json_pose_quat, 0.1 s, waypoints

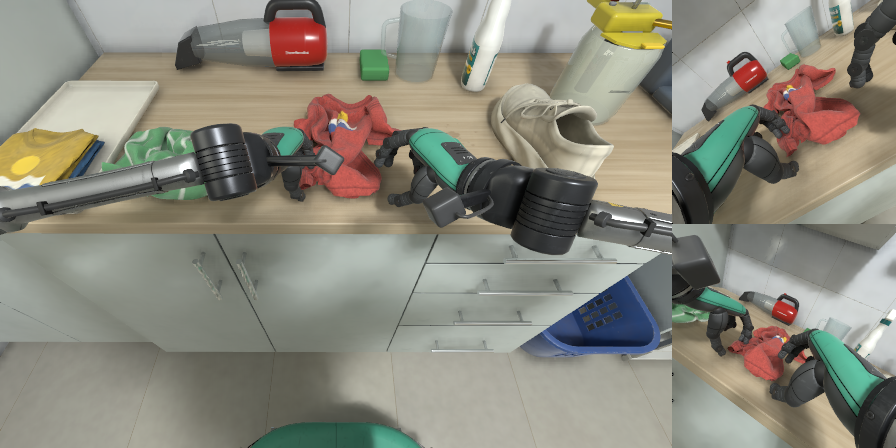R 470 -80 954, 34 42 -84, 87 20 45, 42, tips 15 18 124, 24 75 125, 6 76 125, -10 40 66, -22 39 59. L 517 56 908, 21 -17 -96, -97 9 -23, 47, tips 15 -16 124, 24 -77 125, 6 -78 125, -10 -40 66, -21 -39 60. Base. Head 0 46. Camera 132 0 1291, 60 0 -80, 0 -100 0
{"right": {"position": [0.470, -0.080, 0.954], "rotation": [0.015, 0.568, 0.773, 0.282], "gripper": 0.042, "thumb": [0.015, 0.018, 0.124], "index": [0.024, 0.075, 0.125], "middle": [0.006, 0.076, 0.125], "ring": [-0.010, 0.040, 0.066], "little": [-0.022, 0.039, 0.059]}, "left": {"position": [0.517, 0.056, 0.908], "rotation": [0.024, -0.662, 0.737, -0.135], "gripper": 0.047, "thumb": [0.015, -0.016, 0.124], "index": [0.024, -0.077, 0.125], "middle": [0.006, -0.078, 0.125], "ring": [-0.010, -0.040, 0.066], "little": [-0.021, -0.039, 0.060]}, "base": [0.000, 0.000, 0.000], "head": [0.001, 0.801]}

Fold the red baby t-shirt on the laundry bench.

{"right": {"rotation": [0.013, 0.568, 0.774, 0.279], "middle": [0.006, 0.076, 0.126], "little": [-0.021, 0.039, 0.059]}, "left": {"position": [0.517, 0.056, 0.901], "rotation": [0.006, -0.668, 0.737, -0.106], "gripper": 0.045, "middle": [0.006, -0.077, 0.125], "little": [-0.021, -0.039, 0.059]}, "base": [0.000, 0.000, -0.001], "head": [0.009, 0.800]}
